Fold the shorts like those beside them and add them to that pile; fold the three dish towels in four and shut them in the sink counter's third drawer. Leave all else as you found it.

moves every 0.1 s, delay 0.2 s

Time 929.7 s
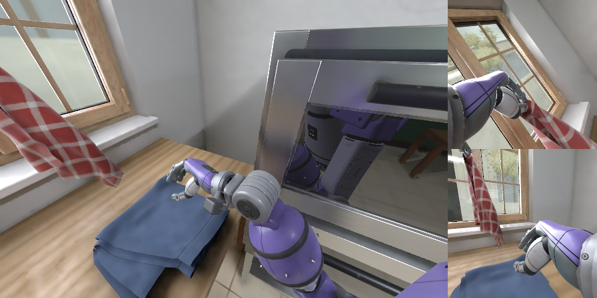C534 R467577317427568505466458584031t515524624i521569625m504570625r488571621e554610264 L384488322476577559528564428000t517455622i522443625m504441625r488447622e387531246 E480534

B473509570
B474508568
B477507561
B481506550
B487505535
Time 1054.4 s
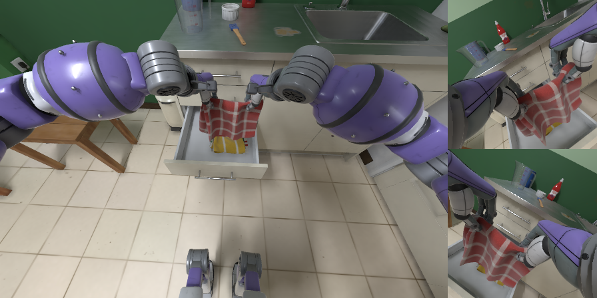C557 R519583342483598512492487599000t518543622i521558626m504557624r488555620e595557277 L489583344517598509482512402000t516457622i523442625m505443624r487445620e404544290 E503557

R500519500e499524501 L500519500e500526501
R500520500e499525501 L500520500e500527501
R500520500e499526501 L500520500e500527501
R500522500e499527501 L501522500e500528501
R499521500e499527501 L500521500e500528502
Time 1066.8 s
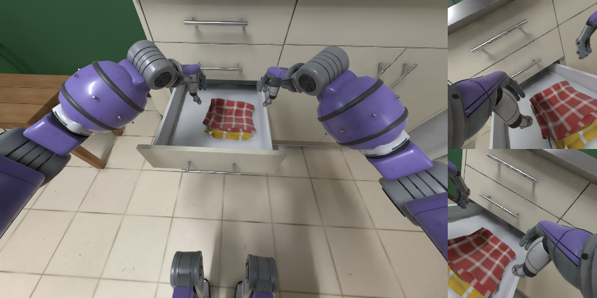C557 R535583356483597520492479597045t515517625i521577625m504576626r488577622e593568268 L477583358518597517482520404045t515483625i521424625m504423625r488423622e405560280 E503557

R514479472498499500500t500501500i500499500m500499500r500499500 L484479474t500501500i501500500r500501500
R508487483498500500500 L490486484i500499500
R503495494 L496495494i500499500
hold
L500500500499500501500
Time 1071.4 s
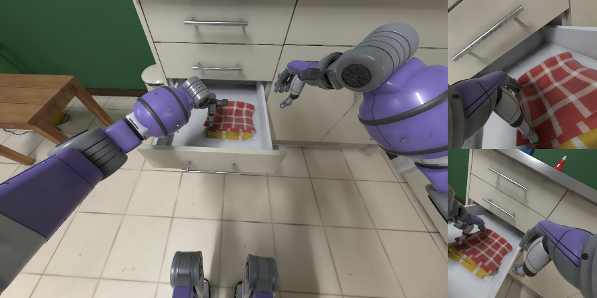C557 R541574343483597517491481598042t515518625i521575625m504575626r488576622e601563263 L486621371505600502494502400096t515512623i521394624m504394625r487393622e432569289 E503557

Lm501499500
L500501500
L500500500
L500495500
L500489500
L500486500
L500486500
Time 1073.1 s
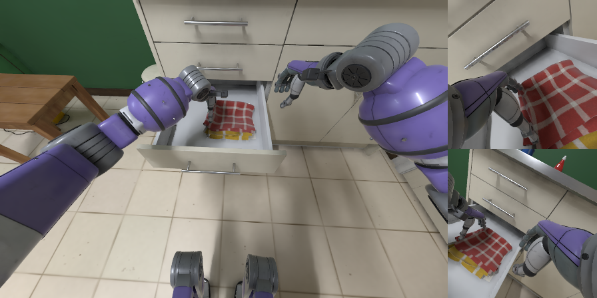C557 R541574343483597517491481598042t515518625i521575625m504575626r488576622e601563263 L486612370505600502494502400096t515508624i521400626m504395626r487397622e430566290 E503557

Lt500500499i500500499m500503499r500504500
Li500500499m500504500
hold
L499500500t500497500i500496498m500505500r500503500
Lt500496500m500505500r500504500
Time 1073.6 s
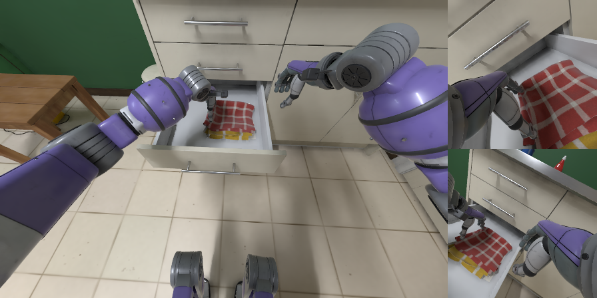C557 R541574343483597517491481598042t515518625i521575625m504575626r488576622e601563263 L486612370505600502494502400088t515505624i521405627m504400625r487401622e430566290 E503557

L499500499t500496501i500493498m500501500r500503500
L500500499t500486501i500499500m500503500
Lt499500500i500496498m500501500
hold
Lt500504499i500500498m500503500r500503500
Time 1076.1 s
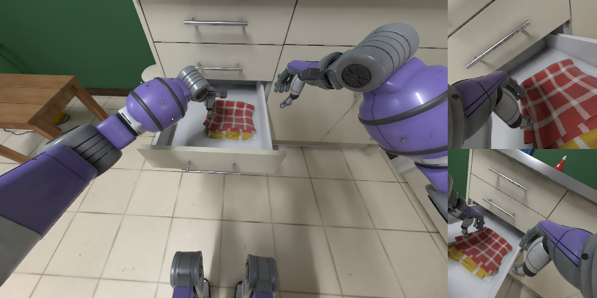C557 R541574343483597517491481598042t515518625i521575625m504575626r488576622e601563263 L486612370505600502494502400047t515483624i521421626m504422625r488422622e430566289 E503557

Lt500495500i500504500m500503500
L500504500t499506501i500500501m500501501
L500508500
L500510499i500499500
L500510500
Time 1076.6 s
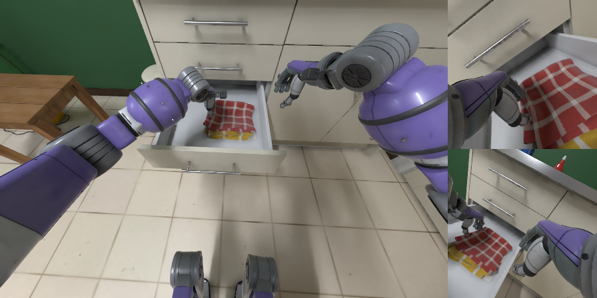C557 R541574343483597517491481598042t515518625i521575625m504575626r488576622e601563263 L485614370505600502494502400043t515482625i521424626m504424626r488423622e430567289 E503557

L500510500
L500510500e501501500
L500510500e501501500
L500509500e501502500
L500506500
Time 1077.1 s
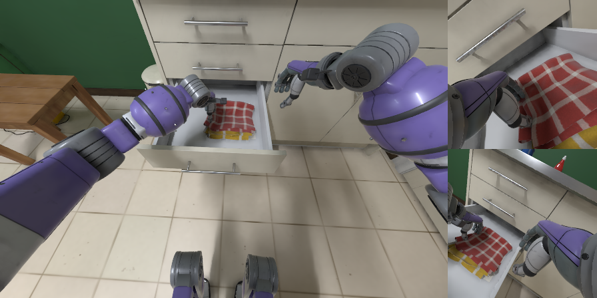C557 R541574343483597517491481598042t515518625i521575625m504575626r488576622e601563263 L485620370505600502494502400044t515483625i521424626m504424626r488423622e431568289 E503557

hold
L500501500
hold
L500500500
L500494500t501500500m500499500
L500487500
L500483500
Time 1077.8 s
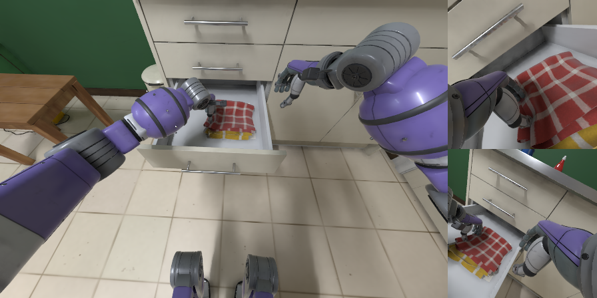C557 R541574343483597517491481598042t515518625i521575625m504575626r488576622e601563263 L485620370505600502494502400043t515483625i521424625m504424626r488423622e430568288 E503557

L500482500
L500484500m500501500
L499483499
L492478491501500500500t499500500
L485473483503500500500
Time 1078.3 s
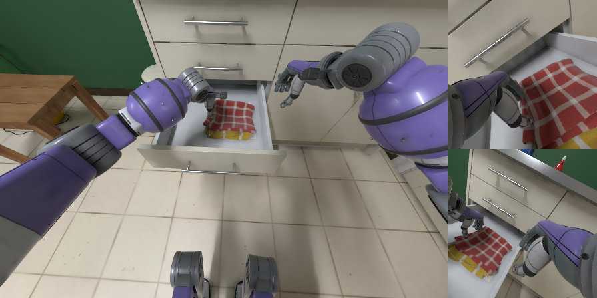C557 R541574343483597517491481598042t515518625i521575625m504575626r488576622e601563263 L486612370505600502494502400044t516483625i521424625m504424626r488423622e429566290 E503557

L481471478503500500500
L481471478503500500500e469491490
L481471478503500500500
L481471477503500500500
L482474476503500499500
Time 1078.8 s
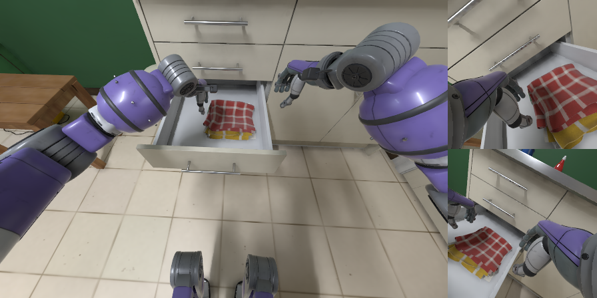C557 R541574343483597517491481598042t515518625i521575625m504575626r488576622e601563263 L477597360505600508494508401043t515483625i521424625m504424626r488423622e414562284 E503557

L483476474503500499500
L483477473502500500500
L483477473502500500500
L483477472502500500500
L484479475502500500500e478486485
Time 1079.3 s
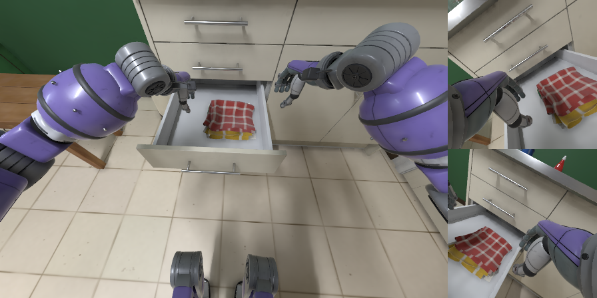C557 R541574343483597517491481598042t515518625i521575625m504575626r488576622e601563263 L468583347505599514494514401043t515483625i521424625m504424626r488423622e400558276 E503557

L490487485
L496495494
hold
L500501500500500500500
hold
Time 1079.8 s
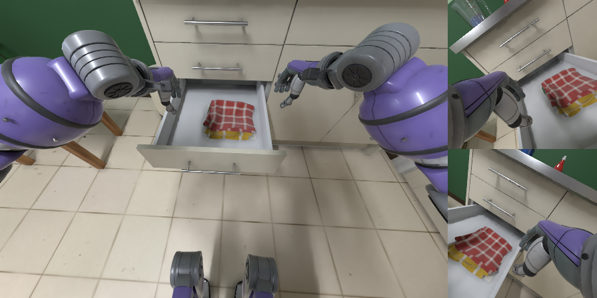C557 R541574343483597517491481598042t515518625i521575625m504575626r488576622e601563263 L463576339505598517494517402043t515483625i521424625m504424626r488423622e394555272 E503557

hold
R498505492506503498500t500502500i500498500m500498500r500498500
R495510484512505496500t500505499i500497499m500498499r500496500
R494513479515506495500t500502500i500498500m500497500r500498500
R494513479515506495500t500504500i500498500m500498500r500496500
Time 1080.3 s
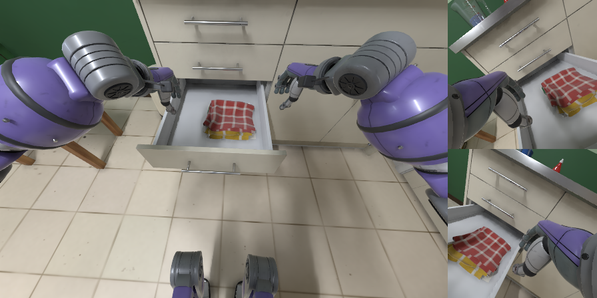C557 R541576340487596525494474596038t515520624i521573625m504574625r488574622e602566259 L463576339506598517494517402043t515483625i521424625m504424626r488423622e394555272 E503557

R493513480515506495500t501512498i500493499m500496499
R493513481515506495500t500503500i500497500m500496500r500496500
R493513481515506495500t500499500m500499500r500497500
R493512480515506496500t500503500i500499500m500499500r500496500
R492512476514504497500t499500500i500499500m500498500r500498500e494517474
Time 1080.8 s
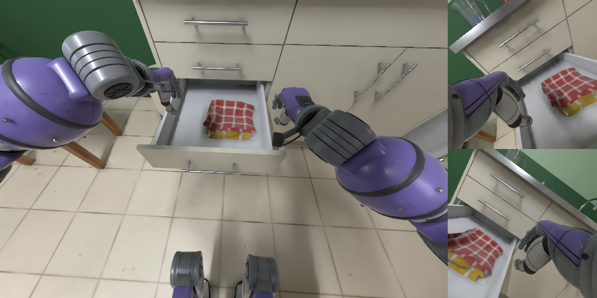C557 R537583329500584554502446584029t515526624i521569625m504569625r488568622e600577247 L463576339506598517494517402043t515483625i521424625m504424626r488423622e394555272 E503557

R491511474513501498500t500503500i500496500m500496500r500497500
R490511472513500499500m500496501
R490510472513500499500t500502500i500497500m500496500r500497500
R490510472513500499500t500503500i500496500m500496500e495509470
R490511471513500499500t500505499m500498499r500497500e495507472
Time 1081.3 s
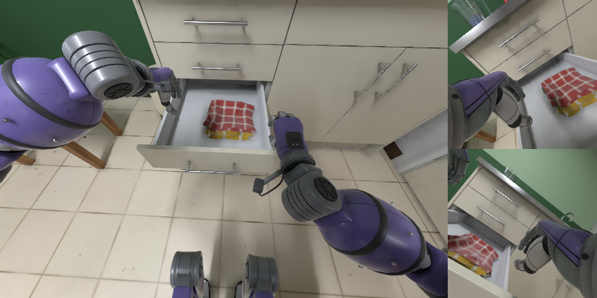C557 R533587317503570571502429570021t515529624i521565625m504565626r488564622e597585231 L463576339506598517494517402043t515483625i521424625m504424626r488423622e394555272 E503557

R490511471513500499500t500500501i500499500m500498500e495506473
R490512472513500499500t500502500i500496500m500496500r500496500e493506475
R489514474510500500500t500502501e492505480
R489518476506500500500t500504500i500496500m500495500r500496500
R489520477504500500500t500504500i500496500
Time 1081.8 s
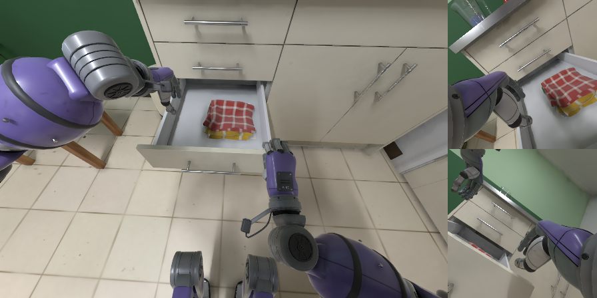C557 R527593303504553585501415553012t515533624i521560625m504560625r488560622e595588217 L463576339506598517494517402043t515483625i521424625m504424626r488423622e394555272 E503557

R489520478504500499500t500504499i500498500m500499500r500495500
R489520478504500499500t501513496i499493498m501497499r500495500
R489521476504500500500t499503500i500496500m500495500
R491520475r500496500
R493520474t499499502i500497501m500496501
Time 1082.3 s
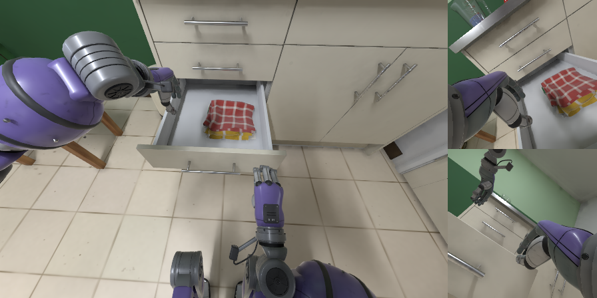C557 R521604289504546589501411546000t515541623i521554625m504554625r488553622e590591210 L463576339505598517494517402043t515483625i521424625m504424626r488423622e394555272 E503557

R496513483t500502501i500497500m500498500
Rt500503500
Rt501512496i499492497m500496498
R500500500t503523490i499486494m501493497
Rt503522490i499486494m501493497 B501500500
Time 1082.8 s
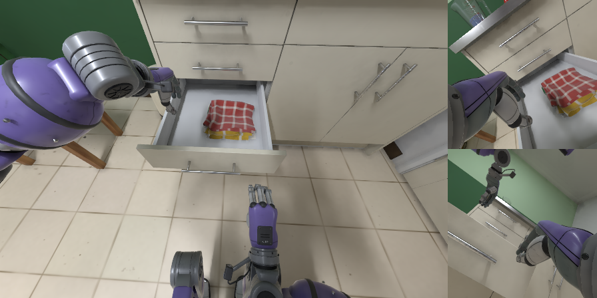C557 R520608283504546589501411546000t514543624i521551625m504550625r488551622e588591206 L463576339505598517494517402043t515483625i521424625m504424626r488423622e394555272 E503557

Rt502512495i499491497m500497499 B510500500
Rt501502499i499497499m499500500 B525500500
Rt500500499i499498499 B540500500
B546501500
B543501500
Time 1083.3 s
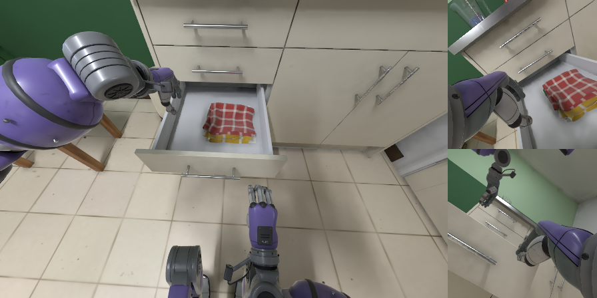C557 R520608283504546589501411546000t514542624i522551626m504549625r488551622e588591206 L463576339505598517494517402043t515483625i521424625m504424626r488423622e394555272 E503557

L500499500 B531501500
B514500500
hold
hold
hold
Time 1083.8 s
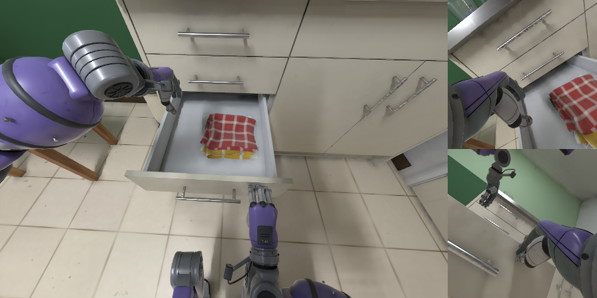C557 R520608283504546589501411546000t514542623i522551625m503549625r488551622e588591206 L463576339505598517494517402043t515483625i521424625m504424626r488423622e394555272 E503557

hold
hold
hold
R500500503
R500501506
R501501508
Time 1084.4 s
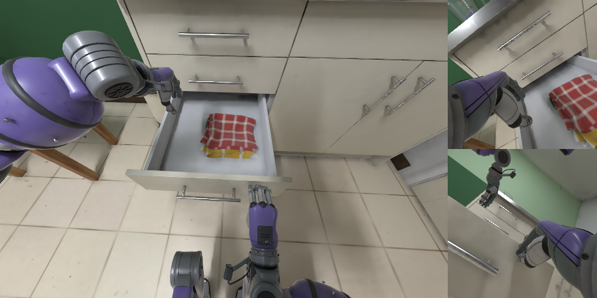C557 R520608284504546589501411546000t514542623i522551625m503549625r488551622e588591206 L463576339505598517494517402043t515483625i521424625m504424626r488423622e394555272 E503557

R501501508m501500500
R501501510
R501501510
R502501512
R502501513
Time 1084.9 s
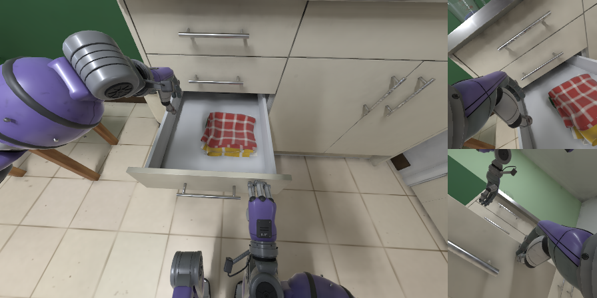C557 R520609288504546589501411546000t514541623i521550625m504549625r488551622e587592208 L463576339505598517494517402043t515483625i521424625m504424626r488423622e394555272 E503557

R501500515
R501500516
R502500520t501503499
R502500525
R502500529
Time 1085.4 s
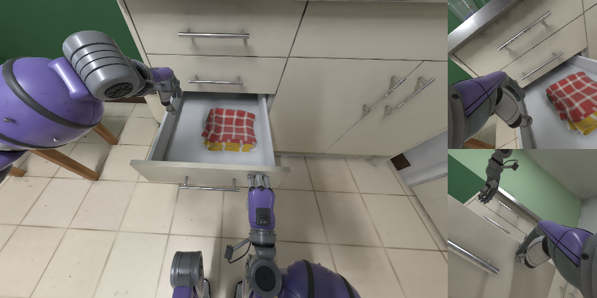C557 R520609295504546589501411546000t514541623i521549625m504549625r488551622e586593212 L463576339505598517494517402043t515483625i521424625m504424626r488423622e394555272 E503557

R502501529t500503499
R502501528e497503518
R502500528e497502519
R502500528i500501501
R502500527501500500500
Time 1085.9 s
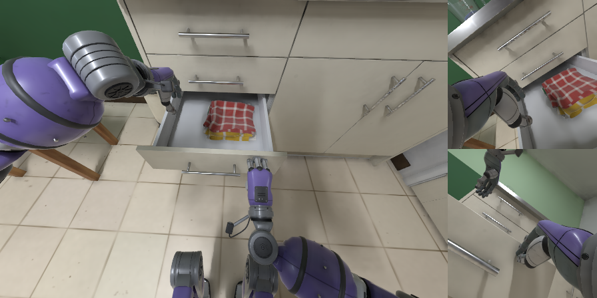C557 R521609310504546589501411546000t514541623i521549625m504549625r488551622e585595220 L463576339505598517494517402043t515483625i521424625m504424626r488423622e394555272 E503557

R502500528
R502500528
R502500528t501503499i501502500
R502499528
R502500527
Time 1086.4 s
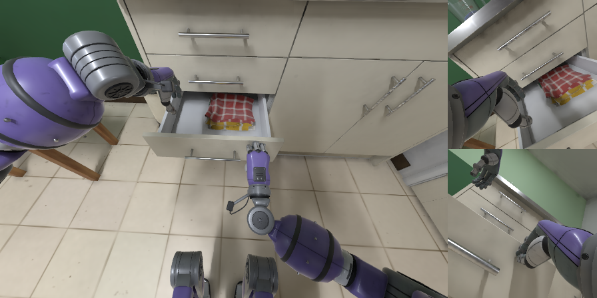C557 R522609324504545589501411545000t514540624i522549625m504549625r488551622e582596228 L463576339505598517494517402043t515483625i521424625m504424626r488423622e394555272 E503557

R501500527t500502499e495499519
R501500528e495499520
R501500527e494499518
R501500527e493499517
R501500527e493499518
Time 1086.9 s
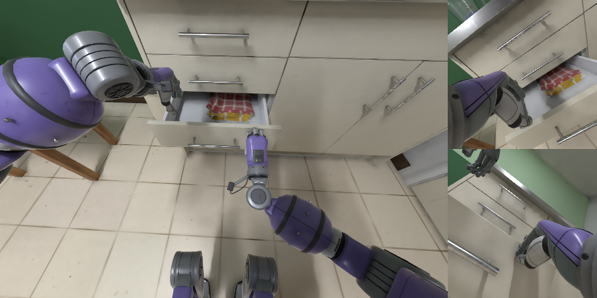C557 R522609337504545589501411545000t514540623i522549625m504549625r488551622e579596237 L463576339505598517494517402043t515483625i521424625m504424626r488423622e394555272 E503557

R502501527
R501500527501500500500
R501500527
R501500527
R502500527
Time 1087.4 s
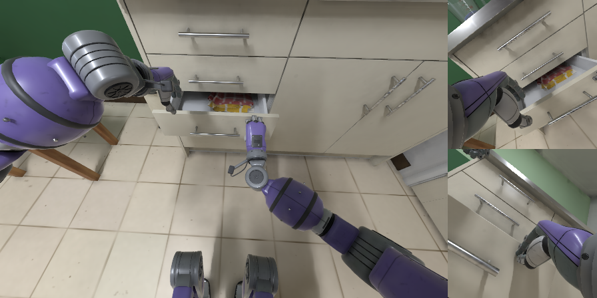C557 R523609351504544590501410544000t514540623i522549624m504549625r488551622e575595246 L463576339505598517494517402043t515483625i521424625m504424626r488423622e394555272 E503557

R502500527
R501500527
R501500526
R501501523
R501500520
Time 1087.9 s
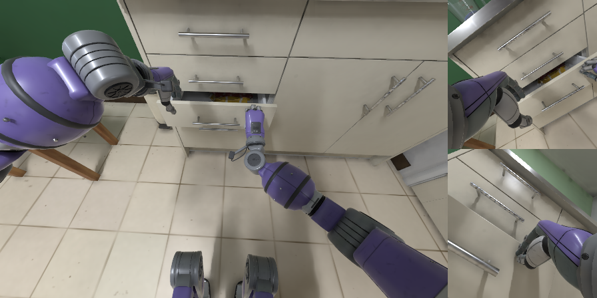C557 R524609366504544590501410544000t514540623i522549624m504549625r488551622e570593255 L463576339505598517494517402043t515483625i521424625m504424626r488423622e394555272 E503557

R501500518
R501500517
R501500515
R501500512
R500500510
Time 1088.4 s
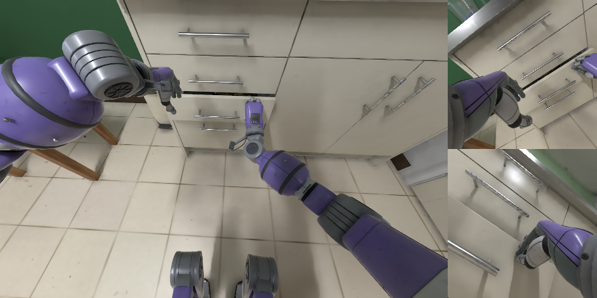C557 R524609374504544590501410544000t514540623i522549624m504549625r488551622e565590262 L463576339505598517494517402043t515483625i521424625m504424626r488423622e394555272 E503557

R500500509
R500500507
hold
hold
hold
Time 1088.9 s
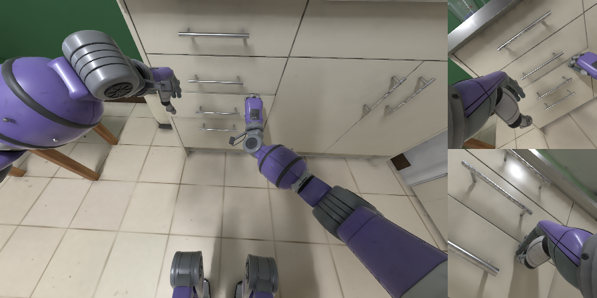C557 R524609378504544590501410544000t514541623i522551625m504549625r488551622e563589264 L463576339505598517494517402043t515483625i521424625m504424626r488423622e394555272 E503557

Rt500502500
Ri499499500
R500501499t500503500
hold
Ri500498499
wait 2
R501497486499500500500t500502499r500501500e511502491
R501495473498500500500t500499500i500501500m500502500r500502500
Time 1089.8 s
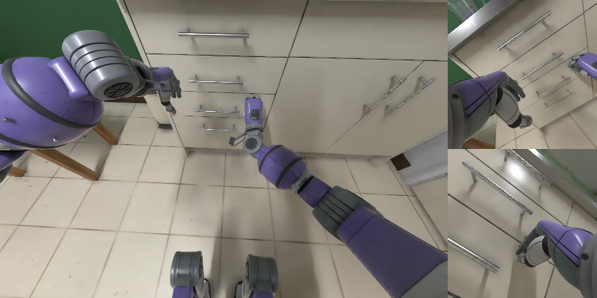C557 R524609377504544590501410544000t514542624i522551625m504550625r488551622e563589264 L463576339505598517494517402043t515483625i521424625m504424626r488423622e394555272 E503557

R501494467498500501500t499493501i500508501m500506500r500507500
R501494467498500501500t499496501i500505501r500504500
R503492470497500500500t500492500i499509500m500509500r500508500
R505490471495500500500t501498500i499502500m500503500r500502500
R506489472494500500500t501494500i499506499m500507500r500507500e521499482
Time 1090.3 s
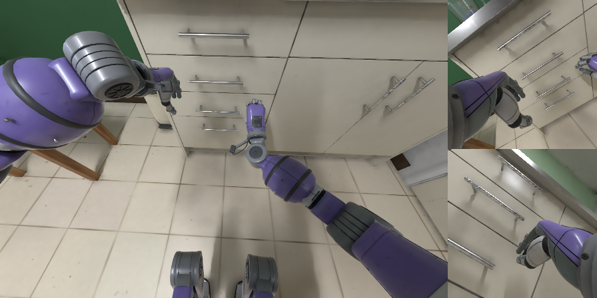C557 R525606361504548587501412548006t513536624i522558626m504557625r488557622e573593252 L463576339506598517494517402043t515483625i521424625m504424626r488423622e394555272 E503557

R505489472495500500500t501498500i500502500m500502500r500503500e520497484
R505489472495500500500t501493500i500507500m500507500r500508500
R505489473494500500500t501498500i500502500m500502500r500502500
R505489473494500500500t501493500i500506500m500507500r500506500
R505489472495500500500t500498500i500501500m500502500r500501500
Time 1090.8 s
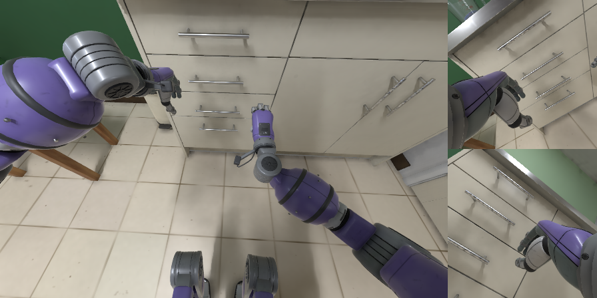C557 R528601348504556583502417556019t515530624i521564626m504564625r488565622e583592243 L463576339506598517494517402043t515483625i521424625m504424626r488423622e394555272 E503557

R505490472495500500500t500493500i500507500m500507500r500507500e517494488
R506490473494500501500t500498500i500502500m500502500r500502500
R506489473494500501500t500493500i500507500m500507500r500507500
R505489472494500500500t500498500i500502500m500502500r500502500
R505489472494500500500t500493500i500507500m500506500r500507500
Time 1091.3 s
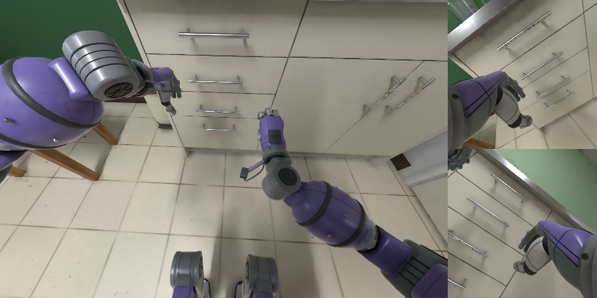C557 R531595331503566575502425566033t515523624i521571626m504571625r488571622e592588235 L463576339506598517494517402043t515483625i521424625m504424626r488423622e394555272 E503557

R505490474495500500500t500490500i500510500m500510500r500510500e512492490
R503494483497501500500t500487500i500512500m500512500r500512500e508494495
Rt500491500e502498499
R500500500
hold
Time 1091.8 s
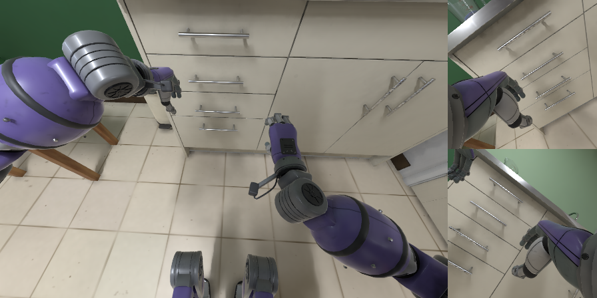C557 R533592320503571571503429571060t515509624i521584626m504584625r488585622e596586232 L463576339505598517494517402043t515483625i521424625m504424626r488423622e394555272 E503557

hold
hold
hold
R500499501
hold
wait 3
